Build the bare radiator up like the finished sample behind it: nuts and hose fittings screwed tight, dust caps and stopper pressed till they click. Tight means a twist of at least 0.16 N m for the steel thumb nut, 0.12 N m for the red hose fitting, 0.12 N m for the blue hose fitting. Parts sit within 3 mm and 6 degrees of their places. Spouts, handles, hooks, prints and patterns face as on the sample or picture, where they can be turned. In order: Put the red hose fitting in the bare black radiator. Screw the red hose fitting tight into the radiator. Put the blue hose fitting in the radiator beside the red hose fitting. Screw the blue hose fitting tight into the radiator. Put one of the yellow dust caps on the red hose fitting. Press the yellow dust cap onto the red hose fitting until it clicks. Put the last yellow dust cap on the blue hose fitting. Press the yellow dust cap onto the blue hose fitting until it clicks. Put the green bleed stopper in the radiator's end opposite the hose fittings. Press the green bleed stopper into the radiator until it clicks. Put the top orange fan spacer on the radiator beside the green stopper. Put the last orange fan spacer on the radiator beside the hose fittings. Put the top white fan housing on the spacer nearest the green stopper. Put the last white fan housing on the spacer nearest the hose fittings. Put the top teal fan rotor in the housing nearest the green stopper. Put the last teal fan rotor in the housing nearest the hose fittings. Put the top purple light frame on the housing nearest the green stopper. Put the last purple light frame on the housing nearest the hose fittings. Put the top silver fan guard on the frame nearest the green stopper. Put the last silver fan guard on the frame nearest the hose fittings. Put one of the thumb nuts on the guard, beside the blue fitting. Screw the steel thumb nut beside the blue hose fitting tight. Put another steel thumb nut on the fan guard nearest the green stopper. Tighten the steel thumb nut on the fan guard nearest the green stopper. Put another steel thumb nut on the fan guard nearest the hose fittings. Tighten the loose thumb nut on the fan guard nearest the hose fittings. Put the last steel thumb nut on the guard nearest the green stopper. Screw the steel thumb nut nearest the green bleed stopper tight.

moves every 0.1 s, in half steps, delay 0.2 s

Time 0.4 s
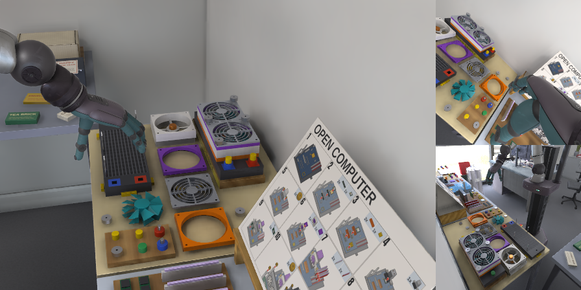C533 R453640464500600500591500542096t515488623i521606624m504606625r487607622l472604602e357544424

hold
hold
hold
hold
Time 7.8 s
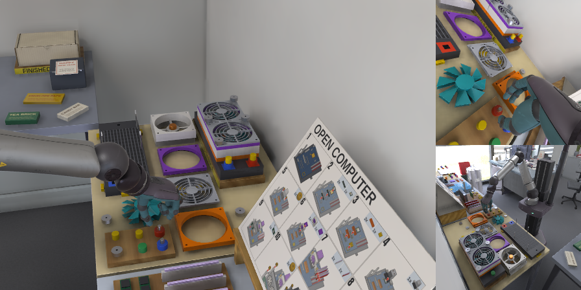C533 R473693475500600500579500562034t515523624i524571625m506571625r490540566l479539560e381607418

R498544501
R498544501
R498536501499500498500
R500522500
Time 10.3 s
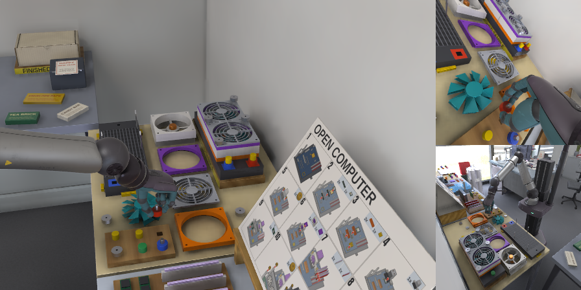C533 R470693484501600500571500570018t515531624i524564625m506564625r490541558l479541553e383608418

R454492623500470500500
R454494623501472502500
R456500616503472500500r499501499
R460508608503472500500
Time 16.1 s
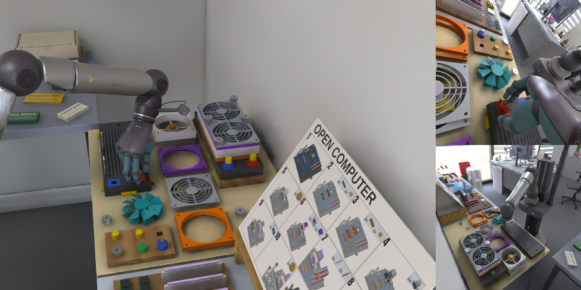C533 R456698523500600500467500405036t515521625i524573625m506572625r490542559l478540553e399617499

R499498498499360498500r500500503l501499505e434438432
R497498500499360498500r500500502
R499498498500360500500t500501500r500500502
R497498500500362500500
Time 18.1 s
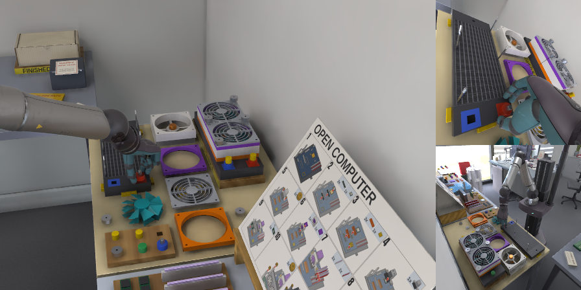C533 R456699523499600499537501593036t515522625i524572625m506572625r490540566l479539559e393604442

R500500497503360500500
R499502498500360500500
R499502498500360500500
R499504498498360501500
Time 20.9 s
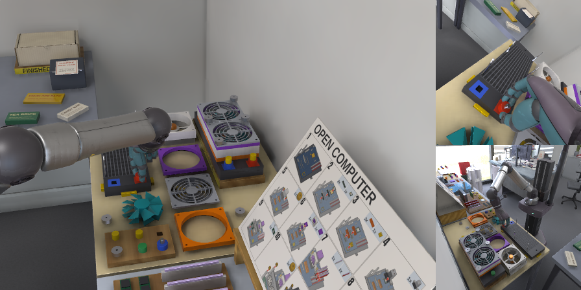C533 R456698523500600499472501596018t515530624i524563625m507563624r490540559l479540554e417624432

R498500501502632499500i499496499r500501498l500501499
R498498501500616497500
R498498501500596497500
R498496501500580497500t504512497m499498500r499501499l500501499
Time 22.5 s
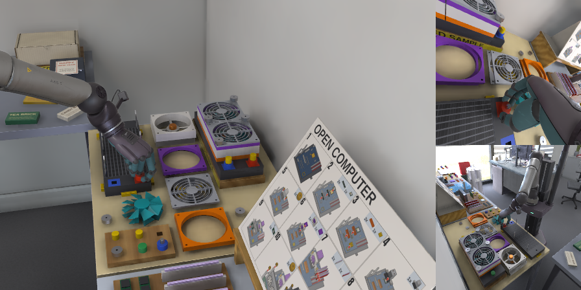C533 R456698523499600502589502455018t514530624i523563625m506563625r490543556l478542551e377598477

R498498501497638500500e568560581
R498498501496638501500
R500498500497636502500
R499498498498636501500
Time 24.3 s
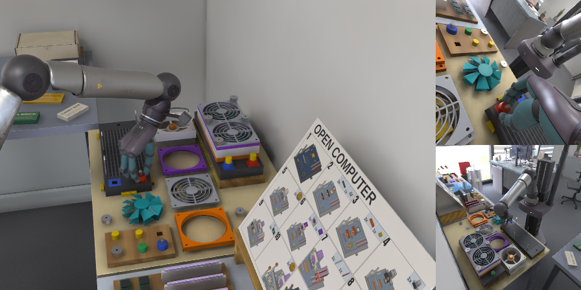C533 R456698523501600500432500427020t515528625i524564626m506563625r490543556l478542551e402620500

R499498498500376500500r500499503l500499503
R499496498500366500500t500497500r500498507l501498506
R499496498500364500500r500500504l500500503
R499496498500362500500m501501501r500500504l500500503
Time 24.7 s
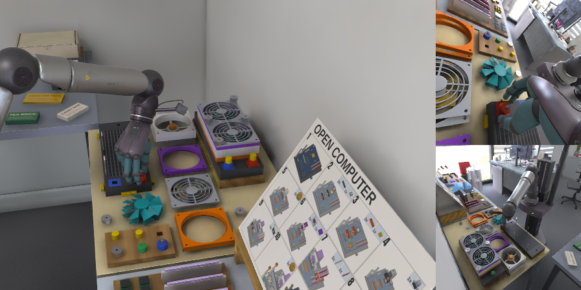C533 R456699523500600501476501403034t515522624i524571625m506571625r490542559l478541553e396615498

R497498500499362498500r500500502l500500502
R497498500499362498500r500500502
R497498500502364499500
R499498498502364499500r500500501l501500501
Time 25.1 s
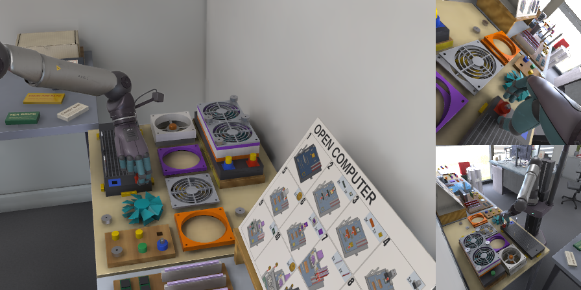C533 R456699523499600501551501414036t515521625i524572625m506572626r490541564l478540557e385605489

R498498497502368499500r500499501
R496498498502372499500
R498498497502388499500r500499501l500499501
R500496497502404499500
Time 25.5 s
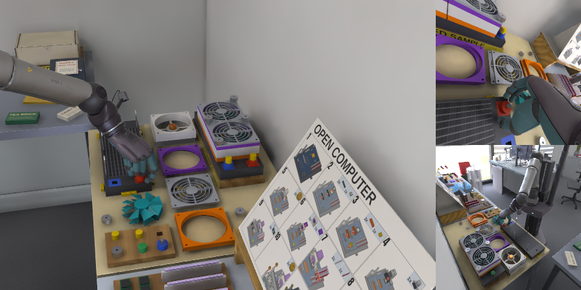C533 R456699523499600500596501473036t515521625i524573625m507572626r490541565l479540559e376598476

R502496496502418499500
R502496496502424499500
R502496496503428498500e536506436
R503498498502428499500
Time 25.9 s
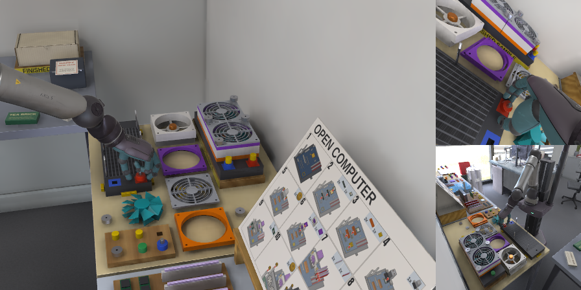C533 R455699523498600499595502531036t515521625i524573625m507572626r490540566l478539560e374596467

R502498499502428499500
R502496499502420499500
R499496498503402500500
R500494497503382500500
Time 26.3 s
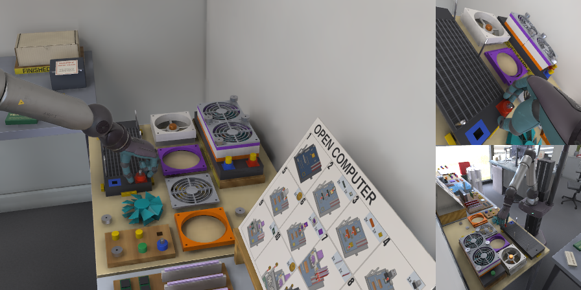C533 R456699523499600499575502566036t515521625i524573625m507572626r490540566l478539560e381598456

R500494497503370500500
R502494496504364499500
R500498497503364500500
R500500497502362499500
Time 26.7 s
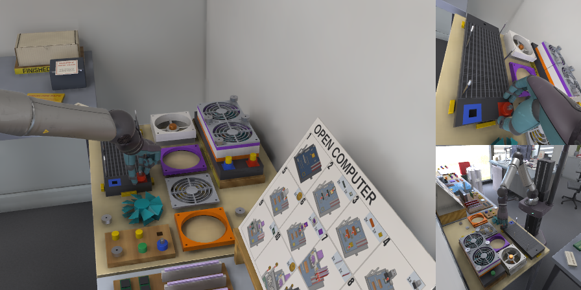C533 R456699523499600498524502597036t515521625i524573625m507572626r490540566l478539560e399608438

R499502498500362500500
R499502498500362500500
R499504498498364501500
R499502498497372500500
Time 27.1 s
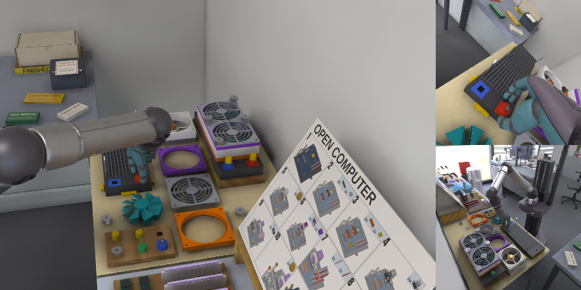C533 R456698523501600500449500586036t515521625i524573625m507572626r490540566l478539560e420626433

R497502500497390500500
R497500500497416500500
R497500500497448500500
hold
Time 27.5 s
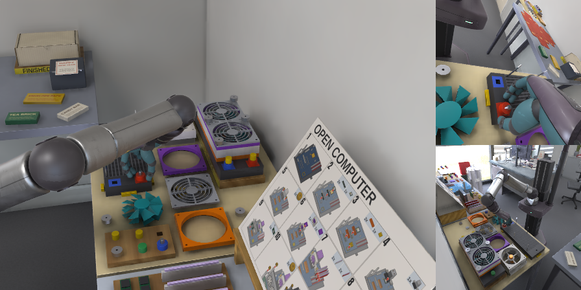C533 R456698523501600501405500531036t515521625i524573625m507572626r490540566l478539560e432638446

R499500498
hold
hold
hold
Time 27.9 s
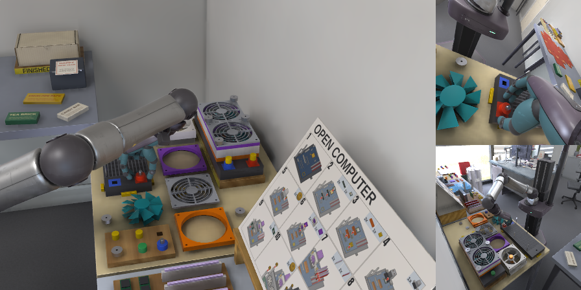C533 R456698523500600500400500509036t515521625i524573625m507572626r490540566l478539560e434640452

hold
R499500498
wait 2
Rt500510500i500490500m500490500
R499500498500502500500t500513500i500488500m500487500
R499498498500506500500t500513500i500487500m500487500
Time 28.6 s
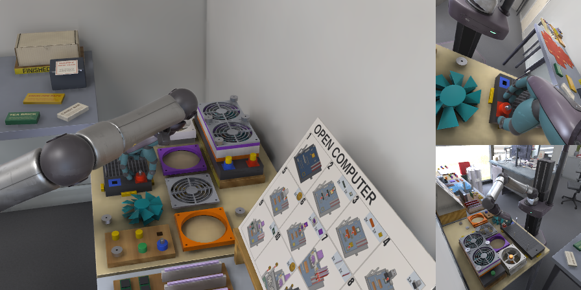C533 R456699523501600500400501509036t515521625i524573625m507572626r490540566l478539560e434640452

R498498497500512500500t500503499i500500499m500500499
R498500497501530502500t501507497i499501499m499500497r500501498l501501498e497498474
R499500498501554502500t502512495i499500498m499498496r500500497
R499498498501588502500t502511496i499498499l501501497
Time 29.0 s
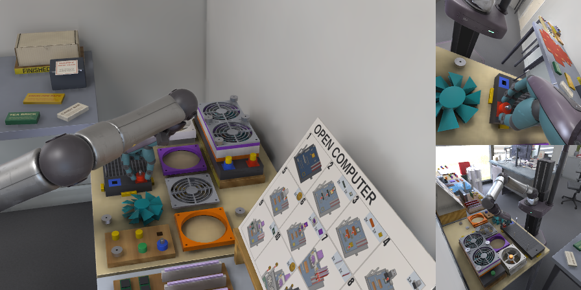C533 R456699523501600500401501513020t514528625i524562625m507563626r490540566l478539560e433640452

R496496498500616500500t502511497i500496499m500495499r500500497
R496496498500634500500i500495499r500500497l500500498
R496496498500644500500r500500497l500500498
R499496498503646500500r500500497l500500498
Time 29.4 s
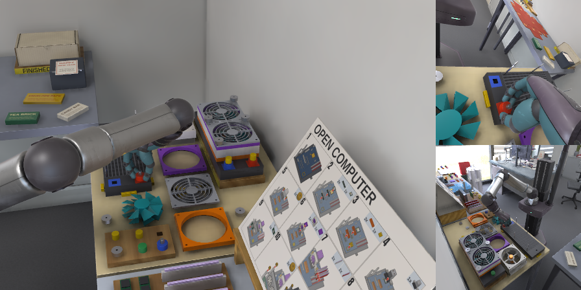C533 R456699522500600499419501558019t514530624i523563625m506563624r490540562l479540556e430635442

R499496498503648500500l500501498
R499498498502648499500r500501497l500501498
R499498498502644499500
R498498497502630499500r500501498l500501498
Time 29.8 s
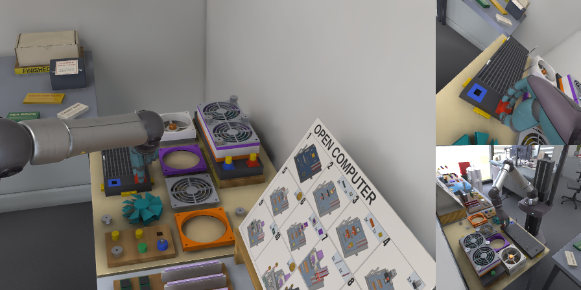C533 R456699523499600499486501599018t514529624i524562625m506563625r490540559l478541554e413620432

R498498497502612499500
R498498497500598497500
R498498497500586497500r500501499l500500499e409460602
R498496497500576497500
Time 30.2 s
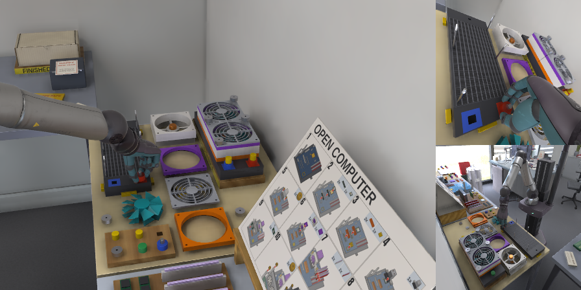C533 R456699523499600500555501584018t514530624i524563625m506563625r490541557l478542552e392602444

R498496497502570499500
R499496498502568499500m500494498r499501499
R499496498500568500500
R499498498499574498500
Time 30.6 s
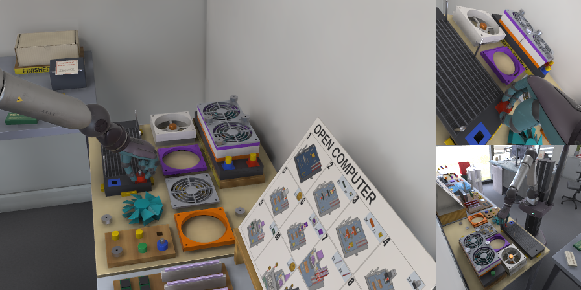C533 R456699523499600500585501553018t514530624i524563625m506563625r490542556l478542551e379597459

R499496498499582498500
R499496498499588498500
R499496498499606498500
R500498497499624498500
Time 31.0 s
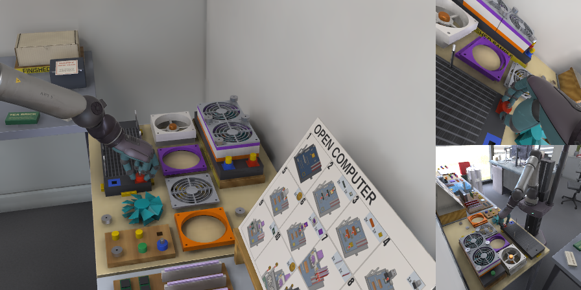C533 R456699523499600501599501514018t515530624i524563625m506563625r490543556l478542551e374596468

R499498498498638497500
R499496498498644497500
R498498497497644500500
R498498497497646500500e569560588
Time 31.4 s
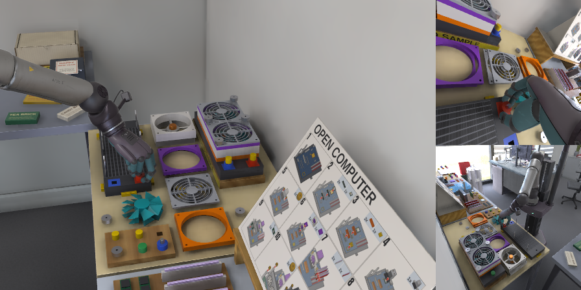C533 R456699523500600501585501448018t515530624i524563625m506563625r490543556l478542551e377599479

R498498497498646501500
R498498497498646501500
R498498497500646500500
R498498497500642500500t500510498m500496498
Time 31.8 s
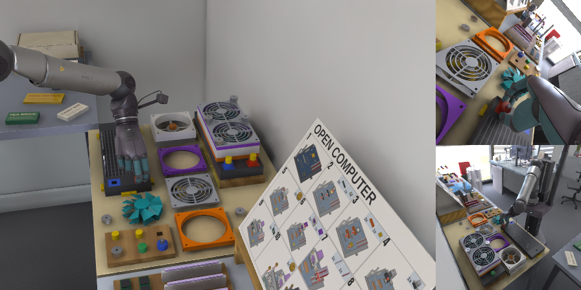C533 R456699523501600500520500402018t515529624i524563625m506562625r490543556l478542551e387608494

R499498498501624502500
R499498498501600502500
R499498498501564502500
hold
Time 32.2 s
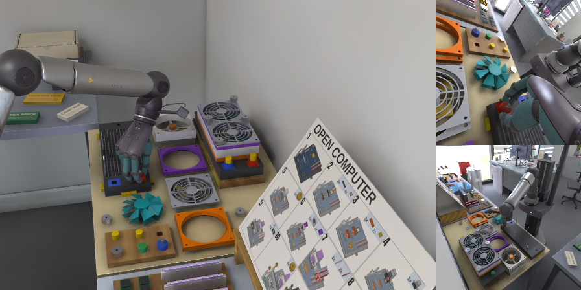C533 R456699523501600500446500416018t515529624i524562625m506562625r490543556l478542551e398618501

R499498498501512502500
hold
hold
hold
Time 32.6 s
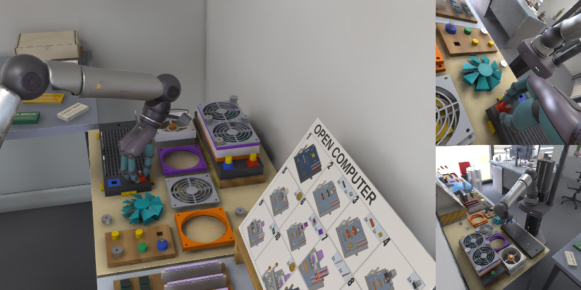C533 R456699523500600500430500429018t515529624i524562625m506563625r490543556l478542551e402621502

R500496497t500506498i499498499m500497499
R500496497500496500500t500501500i500499500m500499500
R500496497500478500500t500498500i500502500m500502500
R500496497500456500500t500496500i500504500m500504500
R500498497500422500500t500492500i500508500m500508500r500499502l500500501e471476495
R500498497500394500500i500507500m500508500r500499504l501499504
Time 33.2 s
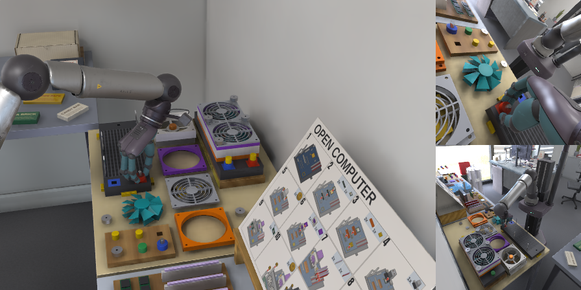C533 R456699523500600500432500427020t514528624i524564625m507564625r490543556l478542551e402621502

R499498498500374500500t501496500m500505500l501497504
R499496498499366498500r500499506l500499504
R499498498499362498500r500500504l500500502
R499498498500362500500r500500504l501500502
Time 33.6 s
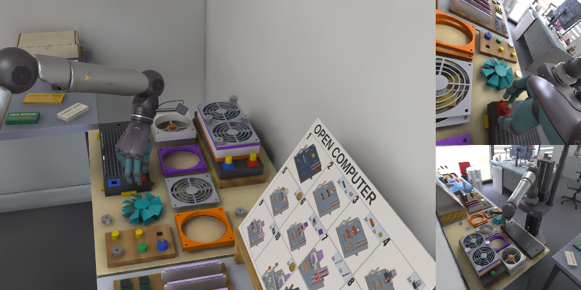C533 R456699523500600500477500403036t515521624i524571625m507572625r490542559l478540554e395615500

R499498498500360500500l501500502
R499498498500362500500r500500502
R499498498502362499500l500500502
R497498500502362499500r500499501
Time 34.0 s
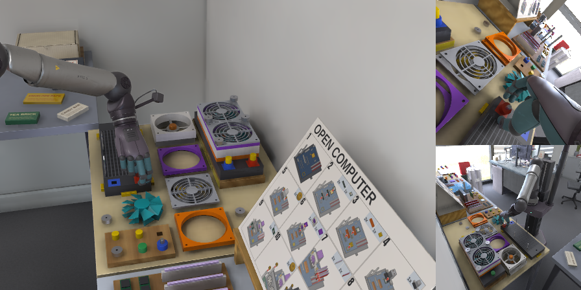C533 R457699523499600500552500414036t515521624i524572625m507572625r490541564l478540557e384605491

R496498498502370499500r500499501
R496498498502378499500
R498498497502392499500l501499501
R498496497502408499500
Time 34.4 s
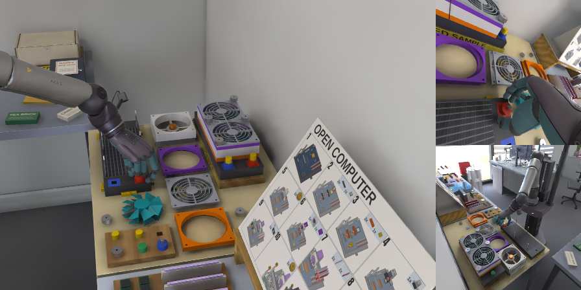C533 R457699523499600500594501466036t515521624i524572625m507572625r490541565l478540559e376598476

R500496497503420498500
R502496496503426498500
R502498496502430499500
R502498496502430499500e549508429
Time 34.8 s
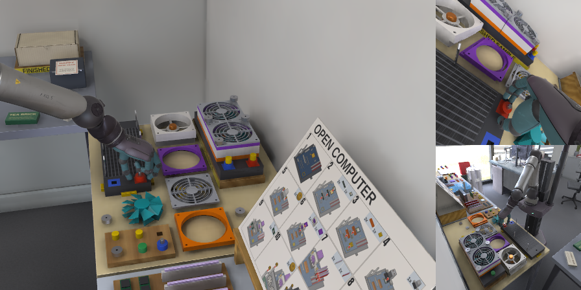C533 R456699523499600499595501531036t515521624i524572625m507572625r490540566l479539560e374596467

R503498498502430499500
R503496498502430499500
R500496497502418499500
R499496498502396499500
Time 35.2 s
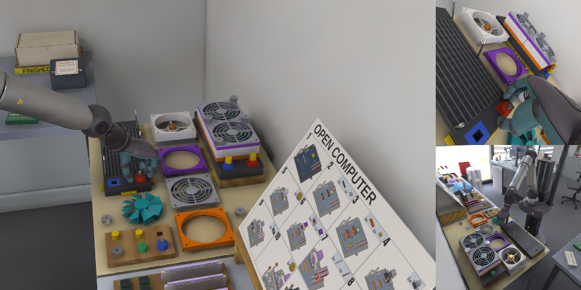C533 R456699523499600499576501565036t515521624i524572625m507572625r490540566l479539560e381597457

R499494498503376500500
R500494497503366500500
R502496496503362500500
R502500496503362500500
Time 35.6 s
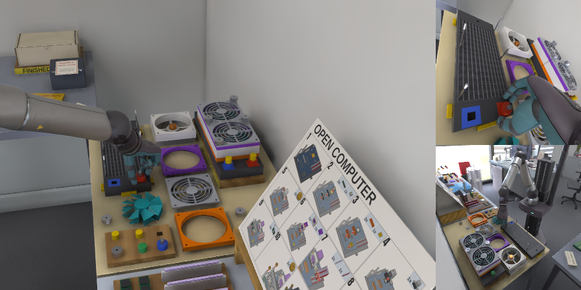C533 R456699523499600499532501595036t515521624i524572625m507572625r490540566l479539560e396605441

R500502497501362502500
R499502498500360500500
R499502498500360500500e596596577
R497502500497360500500
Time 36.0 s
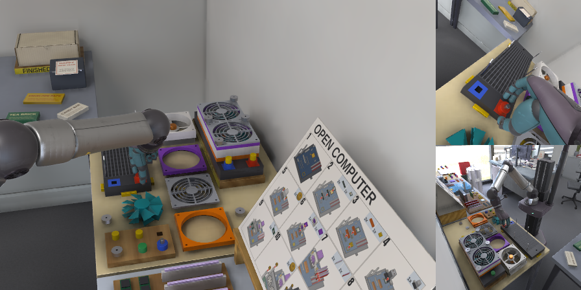C533 R456698523500600500457500590036t515521624i524572625m507572625r490540566l479539560e418623434

R497502500497362500500
R497502500497362500500
R497500500497374500500
R497500500497394500500
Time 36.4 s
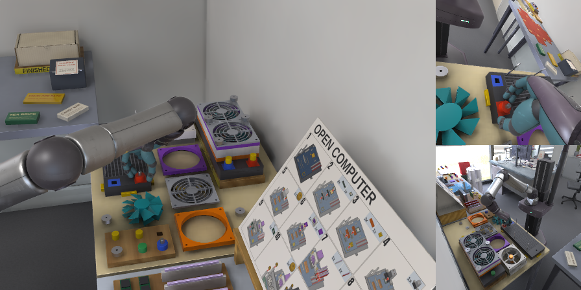C533 R457699522500600501406500533036t515521624i524572625m507572625r490540566l479539560e431637447

R498500501496426498500e499496567
R498500501496458498500
hold
hold
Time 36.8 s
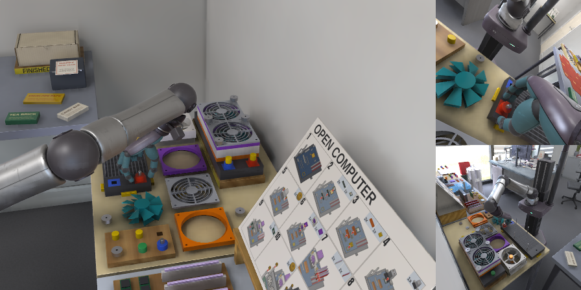C533 R456699522499600501404500471036t515521624i524572625m507572625r490540566l479539560e435641460

hold
hold
Rt500507500i500494500m500494500
Rt500512500i500490500m500489500
Rt500512500i500489500m500489500
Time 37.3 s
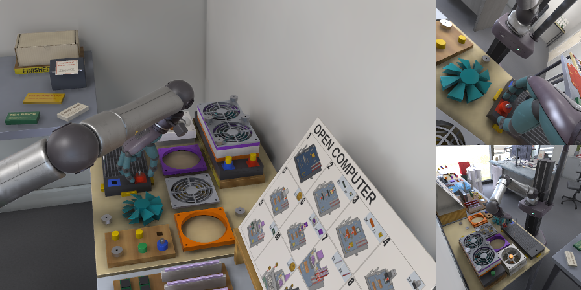C533 R456699523500600500407500464036t515521624i524572625m507572625r490540566l479539560e434640463

Rt500506500i500495500m500496500
Rt500506498i499499499m499498498r500500499l500500499
Rt501516494i498495498m499494496r500500497l500500497
Rt502523490i498490496m499489494l501500497
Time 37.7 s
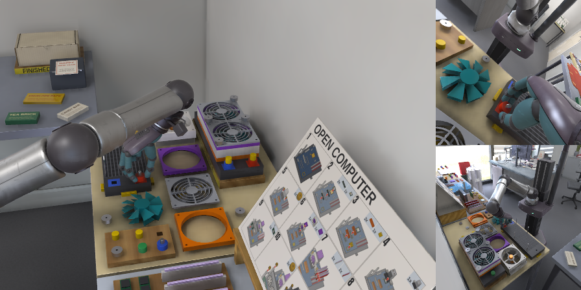C533 R456699523500600500407500464019t515529625i524563626m507564626r490540566l479539560e434640463

Rt502522492m500489496r500500497
R496498498500504500500t502522492i498488497m500488496r500500497l501501497
R496496498500524500500
R499498498500552500500t502523492r500500497
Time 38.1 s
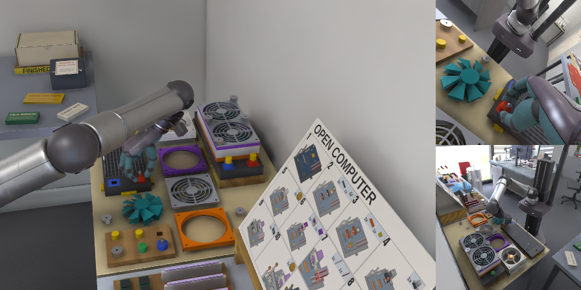C533 R457699523500600499407500464017t515532624i524563625m506564624r490540563l479539557e434640463

R499498498502586499500r500501497l500500498
R499498498502612499500
R499498498502628499500r500501497l500501498
R499498498501636502500
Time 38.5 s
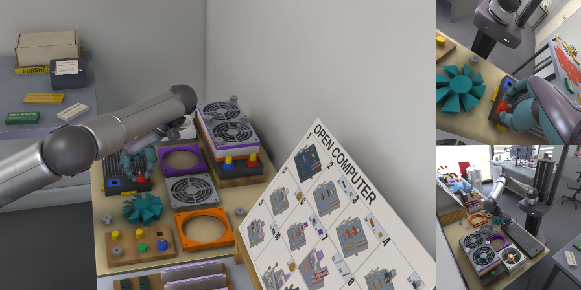C533 R456699523500600499400500494017t515531624i523563625m506563625r490540559l479540554e433639459

R500498500501638502500
R500498500503638500500t502523491r500501499l500501499
R498498501502636499500
R500498500502636499500
